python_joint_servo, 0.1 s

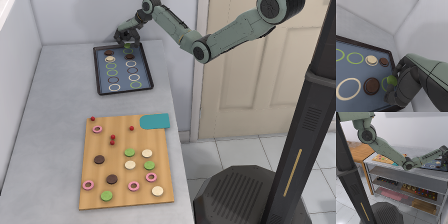R joints 19 38 70 15 -73 -23, 788 -168 832, 2 1 -100, 100 8 2, 17, tips 22 30 129, 23 79 131, 8 53 85, -14 49 76. Torso joints 571. Base. Camera -112 1126 1796, 35 -66 -67, -89 -46 0
arm.servo_j([0.328, 0.661, 1.230, 0.264, -1.278, -0.406])
arm.gripper.move(0.017)
arm.move_thumb(0.022, 0.030, 0.129)
arm.move_index(0.023, 0.079, 0.131)
arm.move_middle(0.008, 0.053, 0.085)
arm.move_ring(-0.014, 0.049, 0.076)
torso.move(0.571)
base.move(0.000, 0.000, 0.000)

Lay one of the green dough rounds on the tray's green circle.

arm.servo_j([0.331, 0.663, 1.202, 0.267, -1.252, -0.428])
arm.gripper.move(0.014)
arm.move_thumb(0.022, 0.032, 0.128)
arm.move_index(0.023, 0.077, 0.130)
arm.move_ring(-0.014, 0.049, 0.075)
